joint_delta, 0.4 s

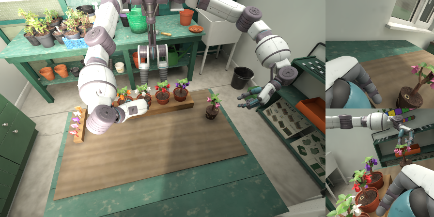R joints 84 9 -72 23 120 -115 -53, 723 -83 185, -76 -3 -65, -4 100 0, 8, tips 22 38 153, 23 78 155, 9 54 93. L joints 68 63 -74 59 147 -65 -33, 689 488 109, -26 -72 -65, -94 34 0, 21, tips 21 -29 154, 22 -87 155, 9 -54 93. Torso joints 559. Base. Camera 1230 7 733, -64 4 -76, 7 100 -1

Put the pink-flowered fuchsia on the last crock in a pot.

R501497499491499497494499t500500500i500500500m500500499 L501499499502498501502499t500500500i500500500m500500500 B494516504
